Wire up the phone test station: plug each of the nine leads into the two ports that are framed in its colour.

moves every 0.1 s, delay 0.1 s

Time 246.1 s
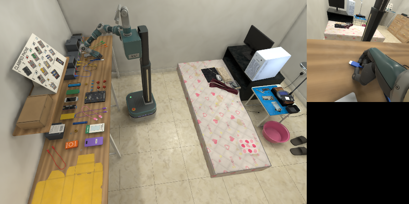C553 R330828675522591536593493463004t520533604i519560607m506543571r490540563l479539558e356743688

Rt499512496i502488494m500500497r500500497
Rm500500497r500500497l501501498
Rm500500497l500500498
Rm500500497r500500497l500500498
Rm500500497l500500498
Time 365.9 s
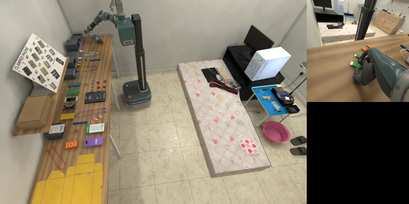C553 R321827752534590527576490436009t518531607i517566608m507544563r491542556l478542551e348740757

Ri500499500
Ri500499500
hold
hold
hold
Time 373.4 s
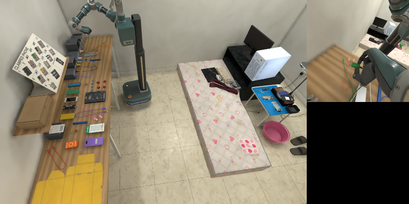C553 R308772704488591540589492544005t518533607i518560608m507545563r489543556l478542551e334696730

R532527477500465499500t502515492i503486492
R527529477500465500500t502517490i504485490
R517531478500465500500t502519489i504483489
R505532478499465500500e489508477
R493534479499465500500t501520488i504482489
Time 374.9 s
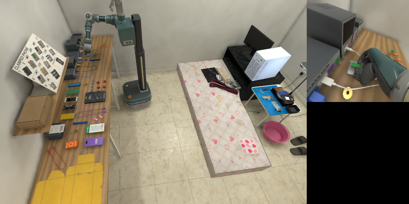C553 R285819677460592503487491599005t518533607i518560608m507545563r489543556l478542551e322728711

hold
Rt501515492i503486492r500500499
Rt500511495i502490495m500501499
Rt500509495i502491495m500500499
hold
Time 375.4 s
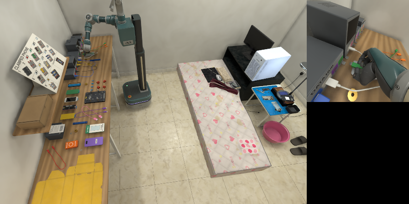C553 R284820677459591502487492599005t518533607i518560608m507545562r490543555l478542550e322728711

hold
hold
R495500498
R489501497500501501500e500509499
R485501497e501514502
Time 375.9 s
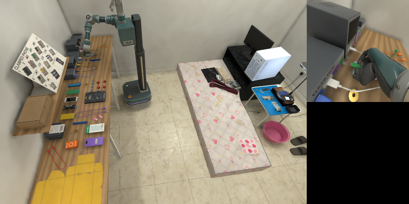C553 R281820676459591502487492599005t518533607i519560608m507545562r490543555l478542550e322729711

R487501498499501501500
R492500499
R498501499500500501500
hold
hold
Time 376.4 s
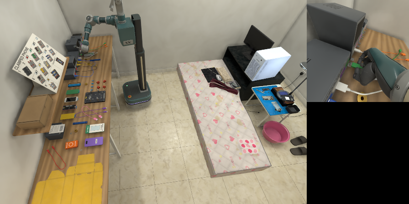C553 R277820676458591502488492599005t518533607i519560608m507545562r490543555l478542550e322732711

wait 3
R500499499500501500500
R498499498500502500500
R497499498500503500500
R496499498
R496499499500503500500
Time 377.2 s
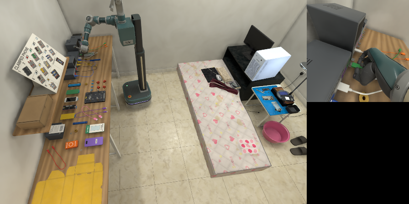C553 R276820675458591503491492599005t518533607i519560608m507545562r490543555l478542550e322732710

R497499499500503500500
Rt502510495i502490494m500500501
Rt503512494i502488493
R500499499t503514493i502487492
Rt503516492i502485491
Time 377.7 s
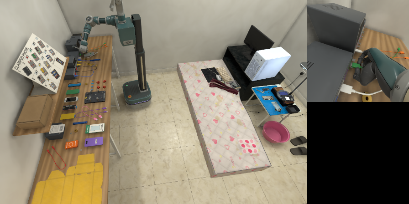C553 R275820675459591504494492600005t517533606i519560608m507545562r490543555l478542550e322733709

Rt503518491i503484490
Rt503520489i503482488
hold
Ri504482489
hold
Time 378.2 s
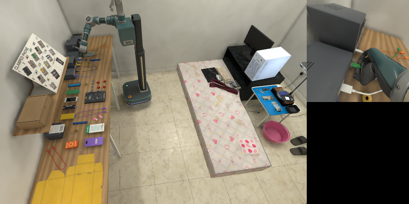C553 R275820675459591504494492600004t517533607i519560608m507545563r490543555l478542550e322733709

hold
hold
hold
hold
hold
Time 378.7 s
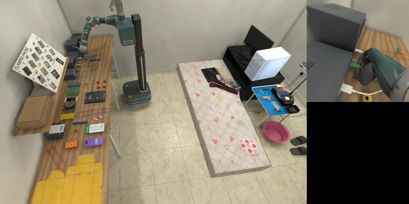C553 R275820675459591504494492600005t517533607i518560608m507545563r490543555l478542550e322733709

hold
R498499499500501501500t505526483i506476482r500500501
R496499499500503501500t505528481i506475480
R495499499500504500500t506529480
R494499499500503500500i506474479
hold
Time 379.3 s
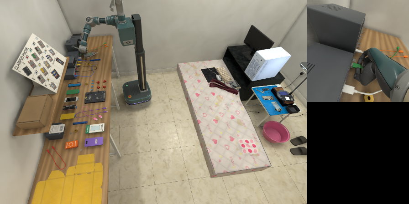C553 R274820675459591506498493600004t515534607i518560608m507545563r490543556l478542551e322733707

hold
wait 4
R500499499t504516492i502485491
R501499499t500499500i500499500
Ri498501500
R501499499t499497500i495502500
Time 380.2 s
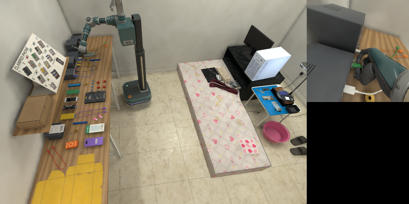C553 R274820675458591506498493600005t515533607i520560608m507545563r490543556l478542551e322733707

R506500501500497498500t500497501i498503500
R511500502500494497500
R514499503501493496500t501498500
R513499502501493496500i500501500
Rt501500499m500499505r500498503l501498503
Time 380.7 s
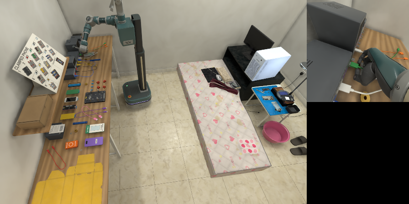C553 R278820676463593503489492599010t516530607i518563608m507545563r490543556l478542551e322732711

R504500499500498499500t501500499i499501499m500499506r500499503l501497504
Rm500500506r500498506l500498504
Rt501500500m500500506
R501499500t501500500m500500505r500500502l500500502
Rm500499504r500500502
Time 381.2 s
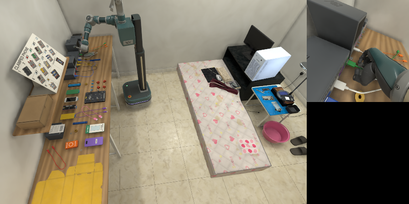C553 R279820676464593502487493599010t517530606i518564608m507544571r490541562l478540555e322731711

Ri500499500r500500502l501500502
hold
R501500499500500499500t500501500r500499503l501500503
R500501499499500496500t501507498i501494498m500500499r500499500l501500501
R500501499498500494500t500501500i500499500m499500501r500500501l500500502
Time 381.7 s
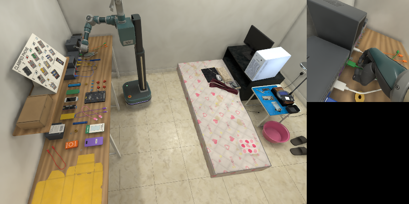C553 R279821676466594502487493599007t517532606i518563607m507543574r490540565l479539558e322731711

R500501500497500494500t501505498i501495498m500500499r500500499l500499500
R501501500498500495500t500498501i500501501m500500501r500500501l500500501
R501500500t500502499i500497499m500501500r500501500
Rt500506497i501493497m500500498r500501498l500501498
Rt500499501i500501501m500500501r500500501l500500501
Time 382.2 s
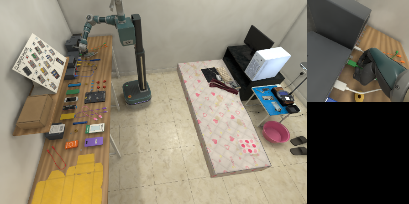C553 R279821676472596499487497599000t518536604i519558606m506544573r490541565l478540559e322731713

Rt500502502i500498502
Ri500498503
Rt500503501
Rt500503500i501495500
Rt500502498i500497498r500500499l501500499
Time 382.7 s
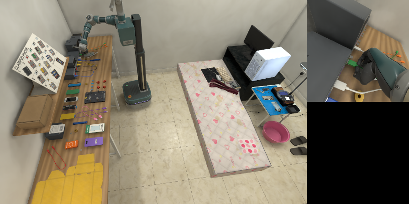C553 R279821676472596499487497599000t518537607i519555609m507543574r490540566l478539560e322731713

Rt501509495i502491494m500500497r500500497l501500498
Rt502515491i503486490l501500497
Rt502516490i503485490m500500497r500500497
Rt502515491m500500497r500500497l501500497
Rm500500497r500500497
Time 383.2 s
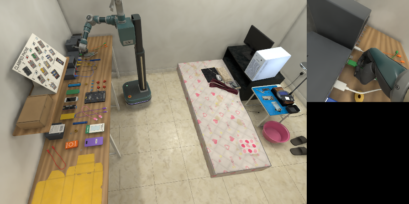C553 R279821676472596499487497599000t518539605i519553607m507543571r490540563l479539557e322731713

Rm500500497r500500497l500500498
Rm500500497r500500497l500500498
hold
R500499499500501500500m500500497r500501497l500501498
R498499499500502500500
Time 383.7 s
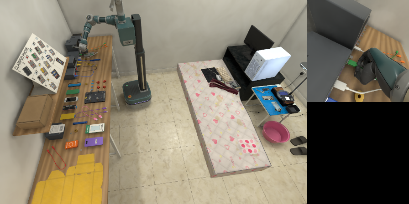C553 R279821676472596499488497599000t518539605i519553607m507543566r490540559l479540553e322731712

R495499498500503500500m500500497l500501498
R493499498500503500500
R492499498500503501500m500501498r499501499l500501499
R490498497500503501500
R491498497500503501500
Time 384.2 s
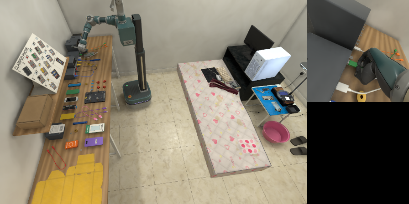C553 R278822676473596501493497600000t516540605i519554607m507544563r490541557l478541551e322733710

Rm500501500r500502499
hold
hold
R497498499
R499499499t503510494i502490494m500499502r500499502l500500501
R500499499t502502498i500499498m500499506r500499504l501498503
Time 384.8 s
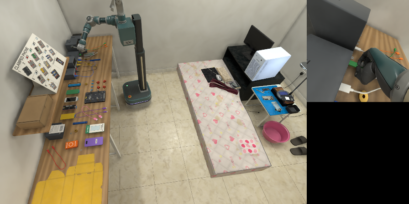C553 R277822675472596501495497600000t516540605i519554607m507545563r490543556l478541551e322733710

R501499499t502496501i499505500m499499510r500497507l501498507
Rt502495502i499505501m499499509r500498507
Rt501495502i499505501m500499504r500499505
Rt501496502m500500502l500500502
Ri500501500r500500502
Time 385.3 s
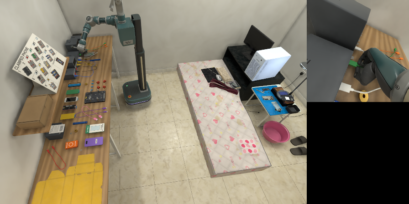C553 R277822675472596501494497600002t517535606i518560608m506543573r490540565l479539559e322733710

Rt502494501i500502500
R502496499t502489501i499506499
R503492500t501491501i499506500
R508485501t499497499
R514480503t499503499i500499500
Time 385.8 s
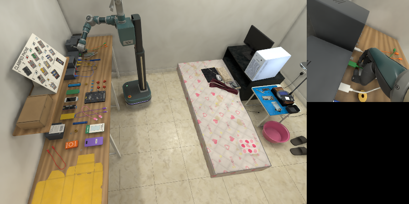C553 R279817675472596501494497600015t518526607i517566608m506543574r490540566l479539559e322731712

R521475507500504500500i500499500
R525473512501510500500i500498500
R528475520501517500500t500501499i500498499
R529479526501523501500t500504498i501495498m500500498r500500498l500500499
R529484533502529501500t500500499i500498499m500501500r500501500l501500500
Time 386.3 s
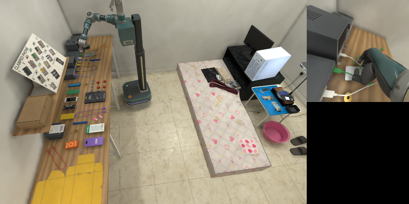C553 R290806683472596508515496599009t517529606i518564607m506543573r490540566l478539559e324725721

R528489537503533501500t500500501i500501501m500500501r500500501
R527495539503534501500r500500501l500500501
R527498539503534501500m500500501
R527499539503534501500
R527500540503535501500
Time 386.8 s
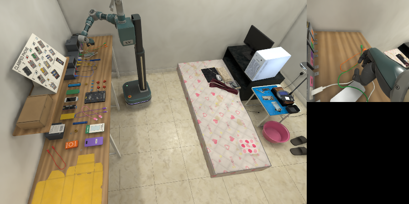C553 R304803704479594527567494574010t517530607i518564608m506543574r490540566l478539560e330727735

R527500540503535500500
R527500540503534500500
R526503538503533500500
R525507537503533500500
R523514535503533500500e517493522
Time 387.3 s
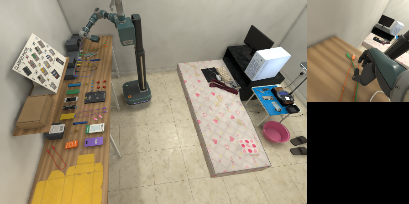C553 R319805724499592539597492522010t517530607i518565608m506543574r490540566l478539560e342729752

R521520533503532500500
R518523528503528500500
R516525523502522499500
R512520516501514500500
R508514510501508500500
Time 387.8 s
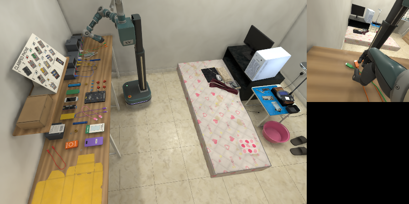C553 R328816738517590539597491478010t517530607i518565608m506543574r490540566l478539560e349730759

R505506504
R502502501
hold
hold
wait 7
R504504502500503501500
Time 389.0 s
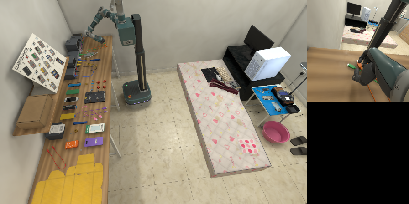C553 R329818739518590539597491476010t517530607i518565608m506543574r490540566l478539560e349731759

R508509505500506501500
R510516508500507500500
R509519508500506500500
R506518505500504500500
R504514501
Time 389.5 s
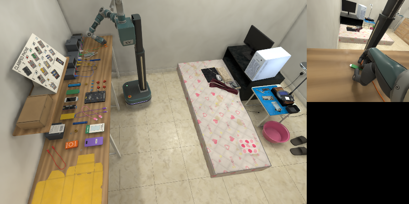C553 R333825743521590538594492466010t517530607i518565608m506543574r490540566l478539560e350734760

R502510499
R502506500
Rt500503500i499498501
R501503499t500505500i500496501
Ri500495500
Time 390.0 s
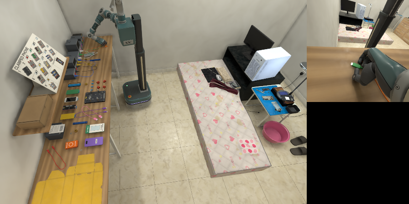C553 R333828743522590537594492466007t518532606i518563608m506543574r490540566l478539560e350735759

Ri500495500
Ri500494500
Rt499498501
Rt499502499i501495497m500500499r500500499l501500499
Rt500507496i502492494m500500497r500500497l501500497
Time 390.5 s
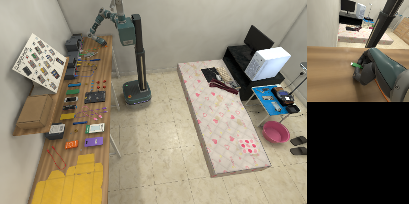C553 R333828742521590537594492466003t519534606i518558609m506543574r490540566l478539560e350735759

Rt501512494i503488492
Ri502489493m500500497r500500497l501500497
Rt501514493i501487492m500500497r500500497l501500498
Rm500500497l501500498
Rt501513494i502486492m500500497r500500497l500500498
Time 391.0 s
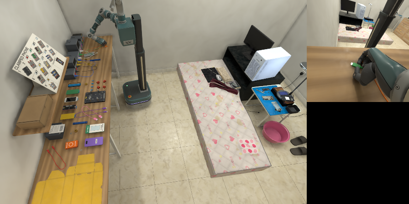C553 R333828742521590537594492466002t519535605i519558608m506544569r490540562l479539555e350735759

hold
Rm500500497r500500497l500500498
Rt501514493i501485491m500500497l500501498
R501500500t501518490i502482488m500500497r500501497
R501497500m500501498l500501498
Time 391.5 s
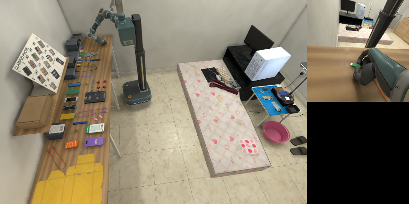C553 R333828742521590537594492466002t519535605i519558608m506544565r490540558l479540553e350735759

R501490500t502518490m500501498
R500481499500499501500r500501499l500501499
R498472498500494501500t502514493i503486492m500501498l500501499
R494468498500487500500t501509495i502491495r499501499
R489467498500479500500r499501499
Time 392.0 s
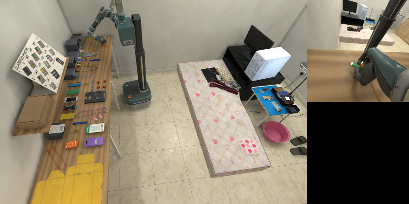C553 R331818742517591539596492474003t519534606i518558608m506545562r490542556l478542551e352731762

R484468498501473500500t500511494i502490494
R480470498501468500500r500501499
R477474498500465499500
R474482499500463499500t501513493i502488493m500500501r500501500
R471489500501463500500t501515492i503486492e492492492
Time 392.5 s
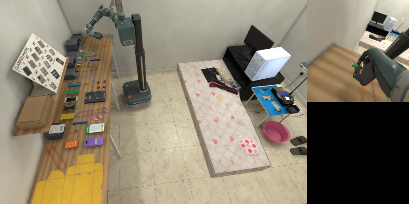C553 R319804742495591541595492530003t519534606i518558608m506545562r490543556l478542550e349727760

R468496501501463501500t502516490i504484490e492492492
R466500501500463500500t502518489i504483489
R465504502500463500500t502519488i504482488
R465505502500464500500
R466507502500464501500
